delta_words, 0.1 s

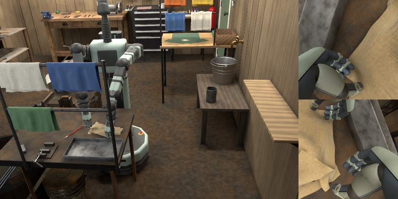R -436 931 1431, -9 95 31, 25 32 -91, 35, tips 13 15 104, 18 62 105, 3 63 105, -11 64 102. L -288 984 1381, 20 91 37, 43 -42 80, 27, tips 12 -20 104, 17 -59 105, 3 -59 106, -11 -59 103. Base. Camera 1724, -2 47 88, 100 4 0

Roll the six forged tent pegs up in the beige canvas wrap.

R right 0 open 1t500499500i499500500m500500500r500500500 L right 5 down 3 near 2 tipaway 2 ccw 1 tipright 1 open 3t500500500i501495501m500500500r500500500 B500500500
